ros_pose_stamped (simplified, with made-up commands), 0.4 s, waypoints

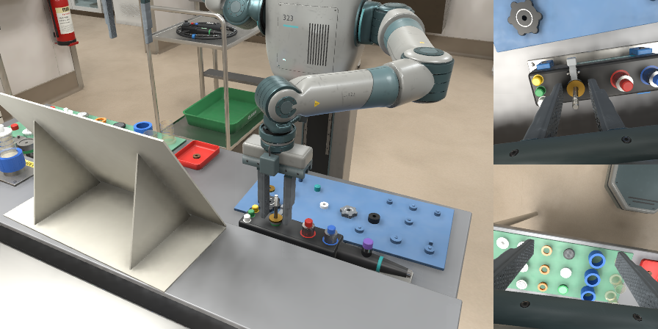R 344 -496 1131, 0 0 -100, 0 100 0, 128. L 740 169 936, 0 0 -100, 2 100 0, 40. Base. Camera 1447 462 1520, -76 -39 -52, -45 89 -1
right_pose: {position: {x: 0.3441, y: -0.4958, z: 1.1309}, orientation: {x: 0.000, y: -1.000, z: -0.001, w: 0.001}}
right_gripper: {position: 0.1280}
left_pose: {position: {x: 0.7396, y: 0.1692, z: 0.9358}, orientation: {x: -0.012, y: -1.000, z: -0.001, w: 0.002}}
left_gripper: {position: 0.0396}
base: {forward: 0.0000, left: 0.0000, turn_left: 0.000}

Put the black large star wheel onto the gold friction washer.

right_pose: {position: {x: 0.3436, y: -0.4954, z: 1.1311}, orientation: {x: 0.000, y: -1.000, z: 0.000, w: 0.000}}
left_pose: {position: {x: 0.7396, y: 0.1692, z: 0.9608}, orientation: {x: -0.012, y: -1.000, z: 0.001, w: -0.001}}
base: {forward: -0.0001, left: -0.0004, turn_left: 0.000}
